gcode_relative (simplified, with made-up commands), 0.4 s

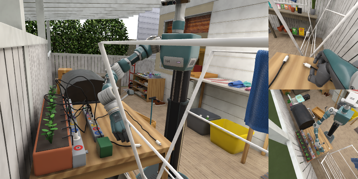R 552 85 31, -36 27 -89, 61 79 -1, 10, tips 18 29 106, 18 65 108, 6 44 75, -10 40 66, -21 39 59. Base. Camera 1053 484 421, -76 -61 -25, -64 77 6

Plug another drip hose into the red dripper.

G91 G1 X-6.7 Y10.4 Z-14.4 A0.1 B0.0 C-0.7 S10.2
